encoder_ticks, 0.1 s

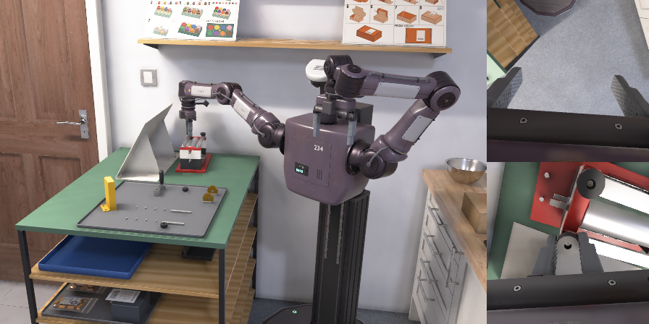R joints 11 118 -92 37 -46 77 70, -7 -836 140, 0 0 -100, 44 90 0, 25. L joints 8 147 28 111 82 114 -63, 259 165 384, 0 0 -100, 0 100 0, 110. Torso joints 631. Base. Camera 1447 940 779, -68 -66 -33, -70 72 2
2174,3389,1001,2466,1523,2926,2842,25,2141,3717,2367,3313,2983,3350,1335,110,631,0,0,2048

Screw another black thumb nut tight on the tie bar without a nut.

2164,3368,1009,2429,1473,2939,2926,0,2140,3718,2368,3313,2984,3350,1335,110,631,0,0,2048
